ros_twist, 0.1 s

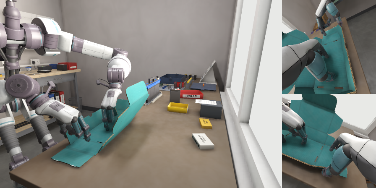R 668 -62 47, 1 27 -96, 97 21 7, 54, tips 21 7 153, 22 108 155, 8 54 93. L 655 129 22, 0 0 -100, -53 85 0, 45, tips 21 -12 153, 21 -101 154, 8 -54 93. Base. Camera 1187 -389 364, -53 81 -26, 83 55 0

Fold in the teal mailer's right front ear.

right_twist: {linear: {x: 0.069, y: 0.129, z: 0.048}, angular: {x: 0.00, y: 0.00, z: 0.00}}
right_gripper: {position: 0.053}
right_thumb: {thumb_x: 0.000, thumb_y: 0.000, thumb_z: 0.000}
right_index: {index_x: 0.000, index_y: 0.000, index_z: 0.000}
right_middle: {middle_x: 0.000, middle_y: 0.000, middle_z: 0.000}
left_twist: {linear: {x: 0.000, y: 0.000, z: 0.000}, angular: {x: 0.00, y: 0.00, z: 0.00}}
left_gripper: {position: 0.046}
left_thumb: {thumb_x: 0.000, thumb_y: 0.000, thumb_z: 0.000}
left_index: {index_x: 0.000, index_y: -0.011, index_z: 0.007}
left_middle: {middle_x: 0.000, middle_y: 0.000, middle_z: 0.000}
cmd_vel: {linear: {x: 0.000, y: 0.000}, angular: {z: 0.00}}
